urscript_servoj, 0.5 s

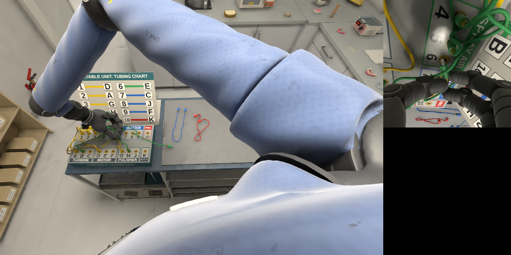R joints 92 -15 -135 76 -72 11 -168, 717 98 93, 4 -43 -90, 98 -18 13, 0, tips 0 -10 160, 15 11 160, -15 3 161. Torso joints 918. Base. Head -25 58. Camera 121 -29 898, 47 -22 -85, -43 -90 0
servoj([1.6135, -0.2620, -2.3547, 1.3269, -1.2484, 0.1843, -2.9321])
rq_move(255)
set_thumb([0.000, -0.010, 0.160])
set_index([0.015, 0.011, 0.160])
set_middle([-0.015, 0.003, 0.161])
set_torso([0.918])
set_base([0.000, 0.000, 0.0000])
set_head([-0.4414, 1.0167])

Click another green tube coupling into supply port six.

servoj([1.6177, -0.0928, -2.2100, 1.4647, -1.1889, 0.0558, -2.4744])
set_thumb([0.000, -0.003, 0.155])
set_index([0.015, 0.005, 0.157])
set_middle([-0.015, -0.002, 0.157])
set_base([0.000, 0.000, -0.0002])
set_head([-0.4394, 1.0165])
